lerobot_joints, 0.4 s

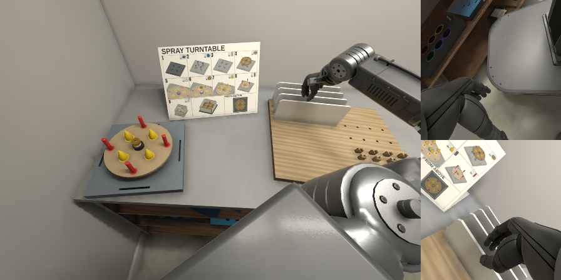R joints 104 111 -100 106 63 -64 26, 354 -619 990, -7 -12 -99, 87 -49 0, 15, tips 13 26 104, 20 53 105, 5 53 105, -8 34 55, -18 33 50. L joints 13 35 -106 61 -12 -19 64, 110 257 432, -30 35 -89, -57 68 47, 81, tips 13 10 103, 18 -89 104, 3 -90 105, -11 -90 102, -24 -88 86. Torso joints 713. Base. Head -32 52. Camera 115 -42 1376, 52 -33 -79, -53 -85 0
{"right_j1.pos": 103.9, "right_j2.pos": 111.5, "right_j3.pos": -99.8, "right_j4.pos": 106.3, "right_j5.pos": 63.0, "right_j6.pos": -64.0, "right_j7.pos": 26.5, "right_grip.pos": 18, "right_thumb_x.pos": 12.9, "right_thumb_y.pos": 25.9, "right_thumb_z.pos": 104.4, "right_index_x.pos": 19.7, "right_index_y.pos": 52.9, "right_index_z.pos": 105.0, "right_middle_x.pos": 5.3, "right_middle_y.pos": 53.3, "right_middle_z.pos": 105.3, "right_ring_x.pos": -8.0, "right_ring_y.pos": 33.9, "right_ring_z.pos": 55.3, "right_little_x.pos": -18.2, "right_little_y.pos": 32.8, "right_little_z.pos": 50.1, "left_j1.pos": 12.7, "left_j2.pos": 35.1, "left_j3.pos": -105.5, "left_j4.pos": 61.2, "left_j5.pos": -12.0, "left_j6.pos": -18.9, "left_j7.pos": 64.3, "left_grip.pos": 100, "left_thumb_x.pos": 12.6, "left_thumb_y.pos": 10.3, "left_thumb_z.pos": 103.3, "left_index_x.pos": 17.7, "left_index_y.pos": -89.0, "left_index_z.pos": 104.3, "left_middle_x.pos": 3.3, "left_middle_y.pos": -89.5, "left_middle_z.pos": 105.2, "left_ring_x.pos": -10.5, "left_ring_y.pos": -90.1, "left_ring_z.pos": 102.1, "left_little_x.pos": -23.7, "left_little_y.pos": -87.9, "left_little_z.pos": 85.7, "t1.pos": 712.6, "forward.pos": 0.0, "left.pos": 0.0, "turn_left.pos": 0.0, "pan.pos": -32.2, "tilt.pos": 51.8}

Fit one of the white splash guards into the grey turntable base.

{"right_j1.pos": 104.3, "right_j2.pos": 113.1, "right_j3.pos": -101.9, "right_j4.pos": 95.9, "right_j5.pos": 67.4, "right_j6.pos": -58.7, "right_j7.pos": 28.9, "right_grip.pos": 18, "right_thumb_x.pos": 13.1, "right_thumb_y.pos": 25.7, "right_thumb_z.pos": 104.6, "right_index_x.pos": 19.6, "right_index_y.pos": 52.9, "right_index_z.pos": 105.4, "right_middle_x.pos": 5.2, "right_middle_y.pos": 53.5, "right_middle_z.pos": 105.4, "right_ring_x.pos": -8.5, "right_ring_y.pos": 34.0, "right_ring_z.pos": 55.4, "right_little_x.pos": -18.1, "right_little_y.pos": 32.9, "right_little_z.pos": 50.1, "left_j1.pos": 12.7, "left_j2.pos": 35.1, "left_j3.pos": -105.5, "left_j4.pos": 61.1, "left_j5.pos": -12.0, "left_j6.pos": -18.9, "left_j7.pos": 64.3, "left_grip.pos": 100, "left_thumb_x.pos": 12.6, "left_thumb_y.pos": 10.3, "left_thumb_z.pos": 103.3, "left_index_x.pos": 17.7, "left_index_y.pos": -89.0, "left_index_z.pos": 104.3, "left_middle_x.pos": 3.3, "left_middle_y.pos": -89.5, "left_middle_z.pos": 105.2, "left_ring_x.pos": -10.5, "left_ring_y.pos": -90.1, "left_ring_z.pos": 102.1, "left_little_x.pos": -23.7, "left_little_y.pos": -87.9, "left_little_z.pos": 85.7, "t1.pos": 712.6, "forward.pos": -0.1, "left.pos": -0.1, "turn_left.pos": 0.0, "pan.pos": -32.2, "tilt.pos": 51.8}
